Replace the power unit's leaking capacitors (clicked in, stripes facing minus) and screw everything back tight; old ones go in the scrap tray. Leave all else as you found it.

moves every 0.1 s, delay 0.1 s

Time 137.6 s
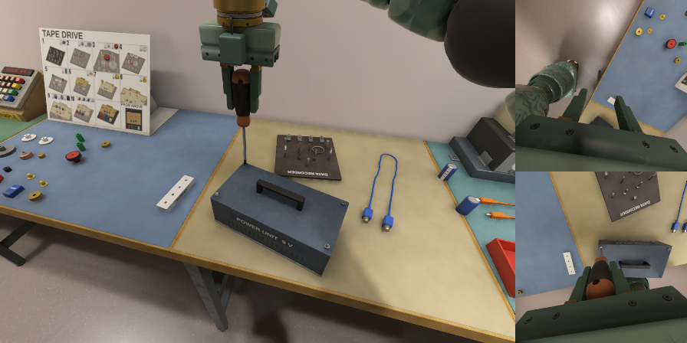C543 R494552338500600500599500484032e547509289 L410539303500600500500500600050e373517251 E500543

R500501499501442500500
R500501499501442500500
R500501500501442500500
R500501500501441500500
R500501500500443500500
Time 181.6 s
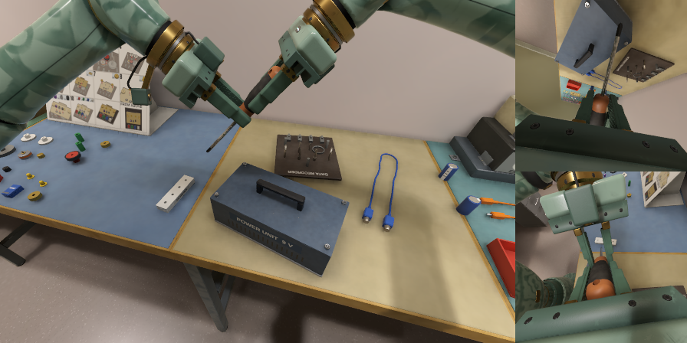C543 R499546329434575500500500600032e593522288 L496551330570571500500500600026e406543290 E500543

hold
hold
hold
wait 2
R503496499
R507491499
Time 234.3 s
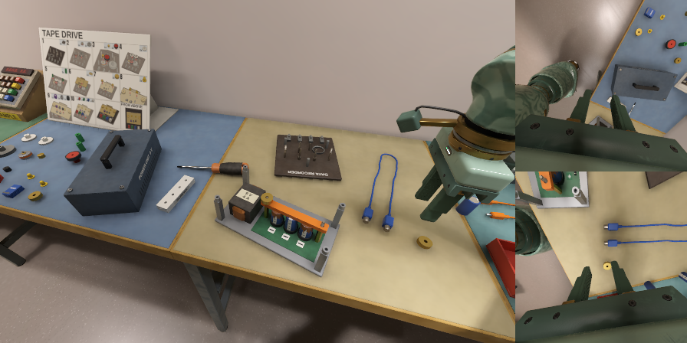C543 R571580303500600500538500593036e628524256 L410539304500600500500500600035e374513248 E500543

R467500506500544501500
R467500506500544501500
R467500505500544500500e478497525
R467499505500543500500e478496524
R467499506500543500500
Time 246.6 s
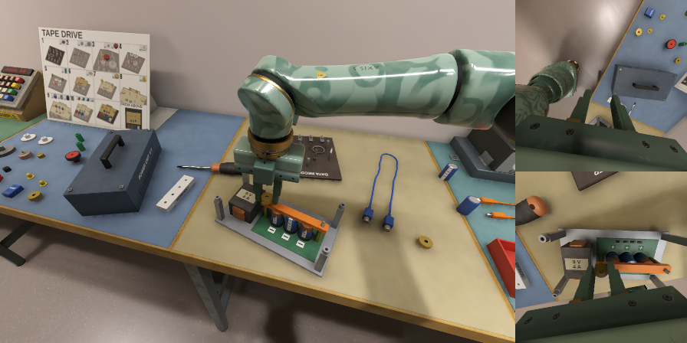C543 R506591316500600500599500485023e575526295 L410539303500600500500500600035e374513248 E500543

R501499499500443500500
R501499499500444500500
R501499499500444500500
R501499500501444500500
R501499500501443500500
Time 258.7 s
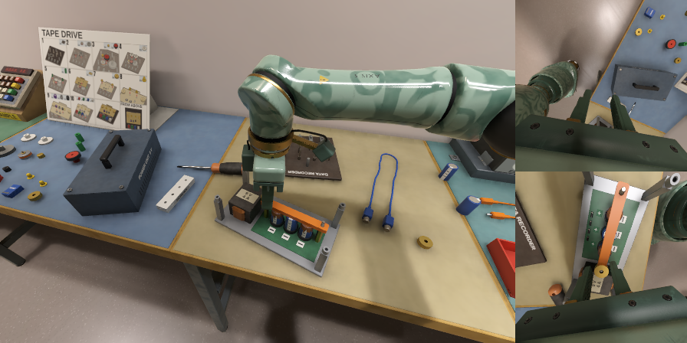C543 R506590316500600500495500400031e575532296 L410539303500600500500500600035e374513248 E500543

R500500499
hold
hold
hold
R500499499500500500493
hold
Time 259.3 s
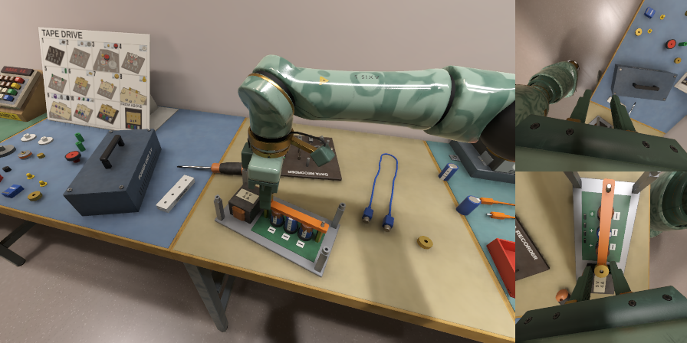C543 R506590316500600500479500402031e576533296 L410539303500600500500500600035e374513248 E500543

R500499500500500500493
hold
R500499500500498500500
R500499500500489500493
R500499500500477500504
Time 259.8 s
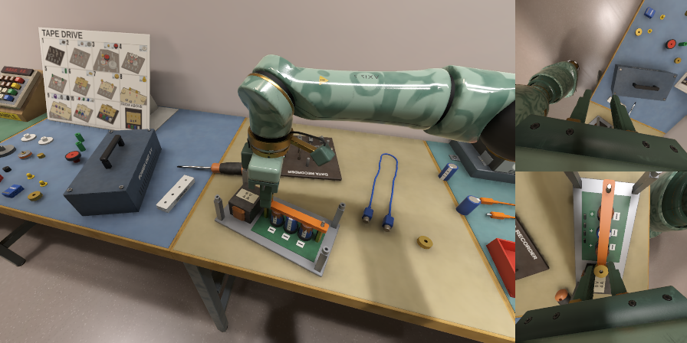C543 R506590316500600500480500402024e575533296 L410539303500600500500500600035e374513248 E500543

R500499500501461500500
R500499500501450500500
R500499500500445500500
R500499500500444500500
R500499500501443500500
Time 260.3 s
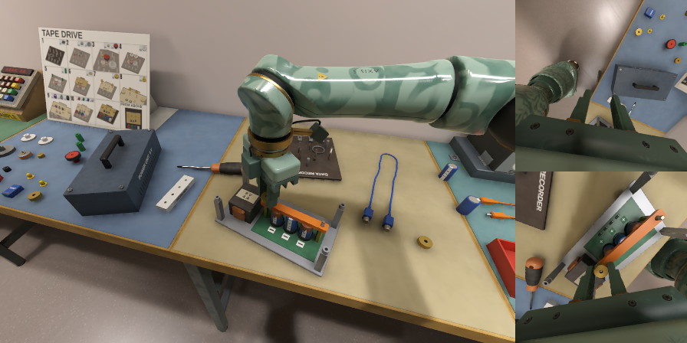C543 R506590316500600500557500418024e575529296 L410539303500600500500500600035e374513248 E500543

R500499500501443500500
R500499500500444500500
R500499500500444500500
R500499500501443501500
R500499500501443501500
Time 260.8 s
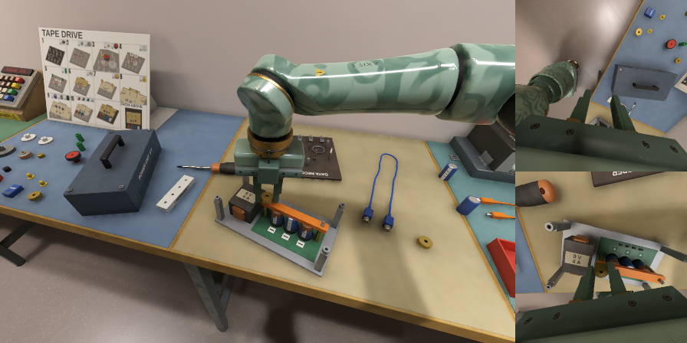C543 R506590316500600500600500506024e574525295 L410539303500600500500500600035e374513248 E500543

R501499500501444500500
R501499500500444500500
R501499500500443500500
R501499500501443500500
R501499500501444500500
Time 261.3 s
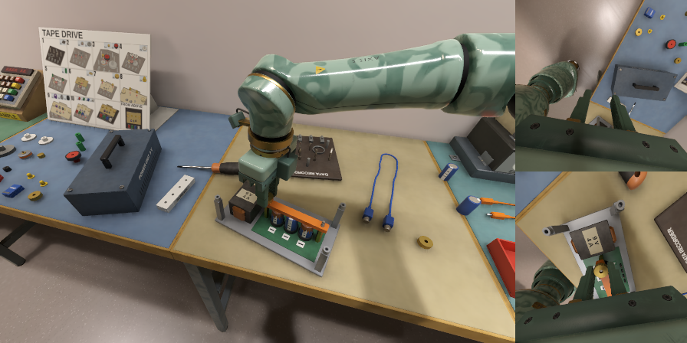C543 R506590316500600500556501583024e574522294 L410539303501600500500500600035e374513248 E500543

R501499500501444500500
R501499500501443500500
R501499500501443500500
R501499500501444499500
R501499500501444499500
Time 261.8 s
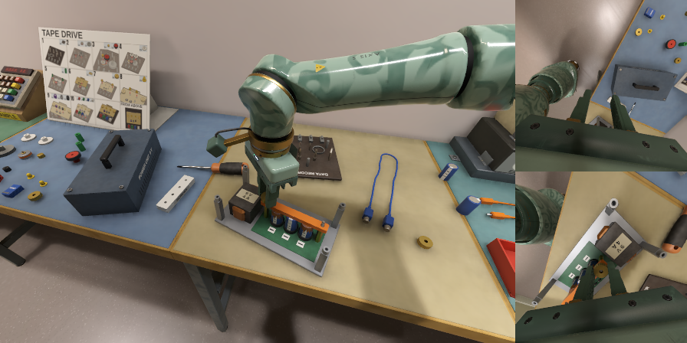C543 R506590316499600500449500586024e574520294 L410539303501600500500500600035e374513248 E500543

R501499501501443500500
R501499501500443500500
R501499501501444500500
R501499501501446500500
R501499501501455500500
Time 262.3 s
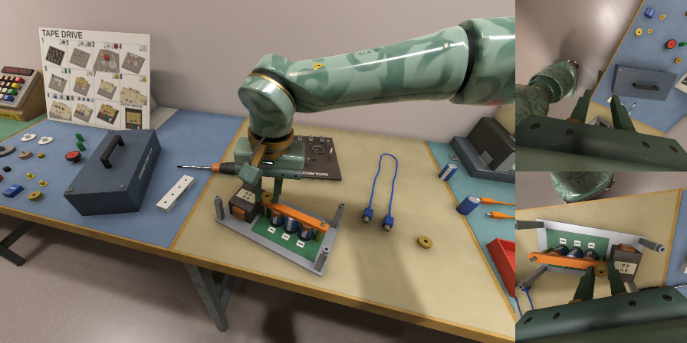C543 R506590316500600500401500512024e573518293 L410539303500600500500500600035e374513249 E500543

R500499501501467500510
R500499501500482500508
R500499500500493500500
hold
R500500499500502500500
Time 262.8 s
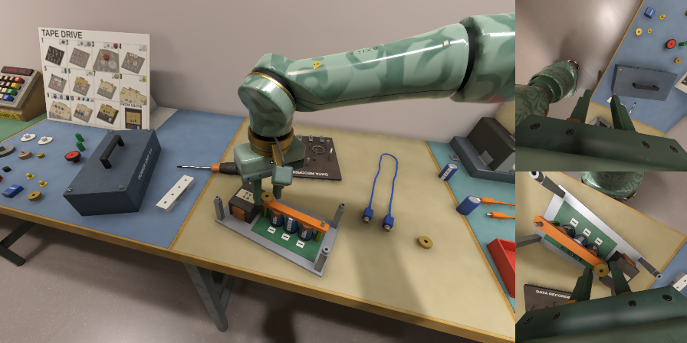C543 R506590316500600500408500462032e572517293 L410539303500600500500500600035e374513248 E500543

R501500499500512500500
R500500499500524500500
R500499500500539500500
R500499500500550500500
R500499499500555500500
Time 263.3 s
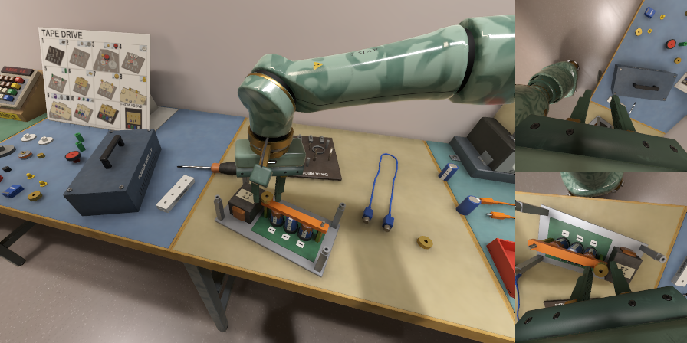C543 R506590316500600500400500503032e573518293 L410539303500600500500500600035e374513248 E500543

R500500499500556500500
R501500499500557500500
R501500500500557500500
R500499500500556500500
R500499499500556501500
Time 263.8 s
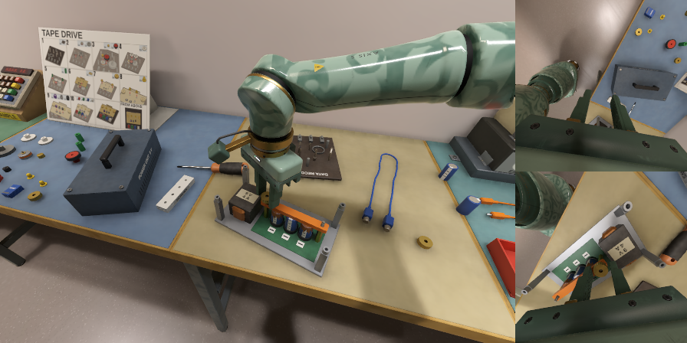C543 R506590316500600500450500587032e573519293 L410539303500600500500500600035e374513248 E500543

R500500499500557501500
R500500499500557500500
R500499500499556500500
R500499499500556500500
R501500499500557500500
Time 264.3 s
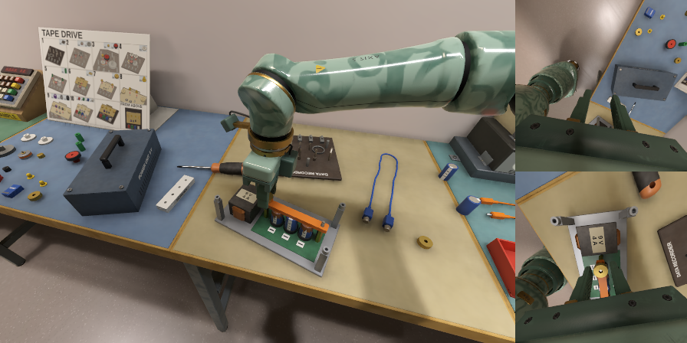C543 R506590316500600500548501588032e574521294 L410539303501600500500500600035e374513248 E500543

R500500499500557500500
R500500500500556500500
R500499500500556500500
R500499499500556500500
R500500499499557500500
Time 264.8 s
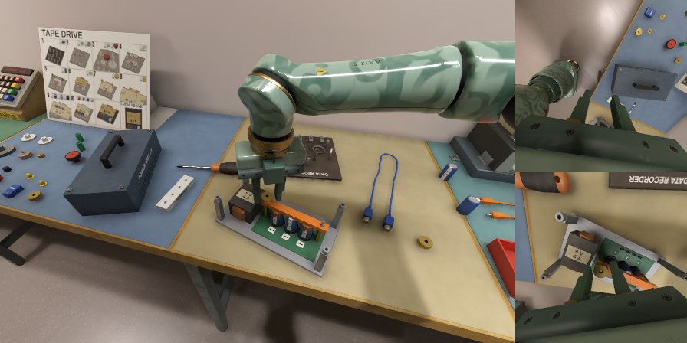C543 R506590316500600500599500515032e575524295 L410539303501600500500500600035e374513248 E500543

R500500499499557500500
R500499500500556500500
R501500499500556500500
R501500499500557500500
R500500500500557500500
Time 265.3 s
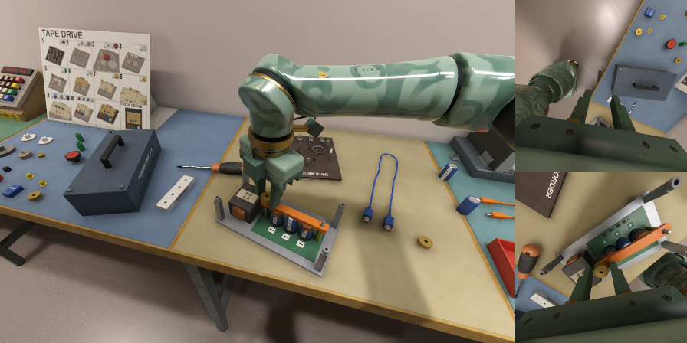C543 R506590316500600500557500418032e575528295 L410539303501600500500500600035e374513248 E500543

R500499500500554500500
R500499499500545500500
R500500499499533500500
R500500500500518500500
hold
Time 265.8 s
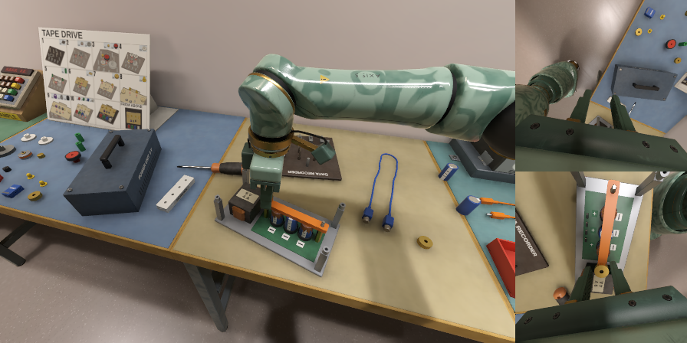C543 R506590316500600500481500402032e576532296 L410539303500600500500500600035e374513248 E500543

hold
R500499499
R500499499500500500493
hold
R500500499500500500493
hold
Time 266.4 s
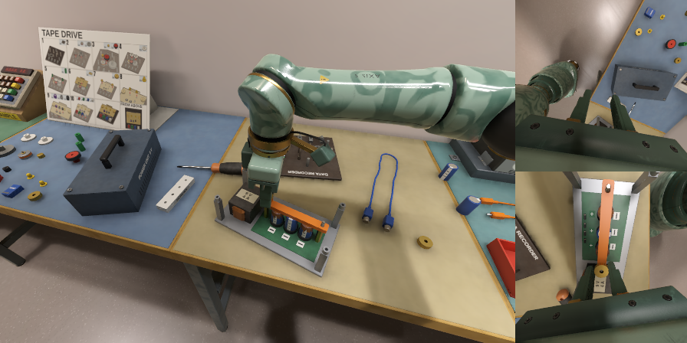C543 R506590316500600500479500402025e576532296 L410539303500600500500500600035e374513248 E500543

R500500500500498500500
R500500500500488500500
R500500500500476500493
R500500500500462500504
R500500500500451500500
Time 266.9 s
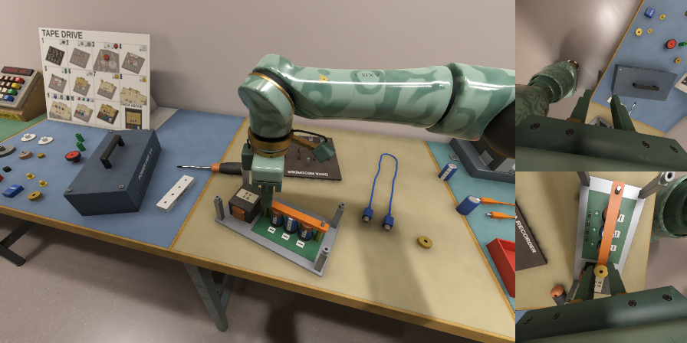C543 R506590316500600500496500400022e575531296 L410539303500600500500500600035e374513249 E500543

R500500500500445500500
R500500500501443500500
R500500500501443500500
R500500500500444500500
R500499500500444500500
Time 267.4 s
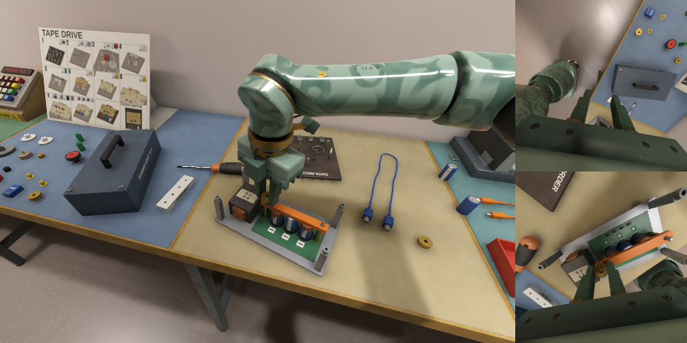C543 R506590316500600500579500439022e575527295 L410539303500600500500500600035e374513248 E500543

R500499500501443500500
R500499500501443500500
R500499500501443500500
R501499500500444500500
R501499500500444500500
